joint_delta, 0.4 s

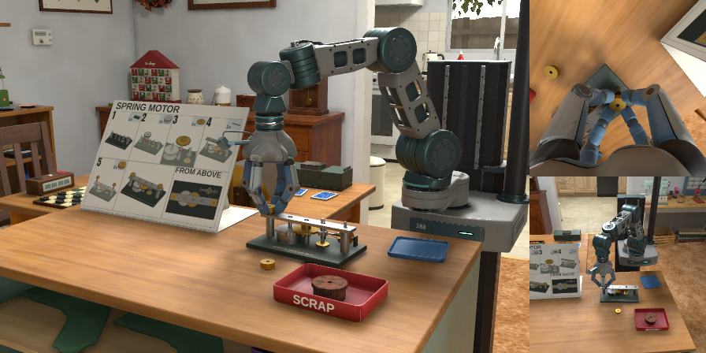R joints -2 36 20 87 0 73 147, 563 -227 84, 0 0 -100, -100 2 0, 22, tips 0 -21 156, 21 0 157, 0 20 157, -21 0 157. Torso joints 511. Base. Camera 1602 384 423, -84 -50 -23, -51 86 -1

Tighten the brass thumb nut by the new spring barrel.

R487515503496502499614509t500495500i504500500m500504500r496500500
